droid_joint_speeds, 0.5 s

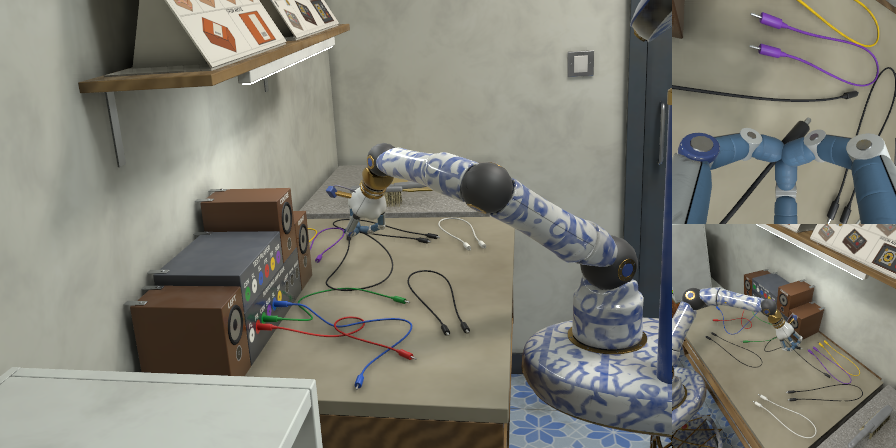R joints -45 52 -86 89 53 52 62, 649 -126 85, 44 -38 -81, -31 -91 26, 1, tips 0 -9 132, 5 3 129, -8 7 133. Torso joints 380. Base. Camera 29 1586 687, 35 -89 -30, -94 -34 -8

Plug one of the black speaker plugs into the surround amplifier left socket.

[-0.78, -0.35, -0.07, 0.51, 0.07, -0.32, -0.53, 1.00, 0.000, 0.000, 0.000, 0.000, 0.000, 0.000, 0.000, 0.000, 0.000, 0.001, 0.000, 0.000, 0.000]
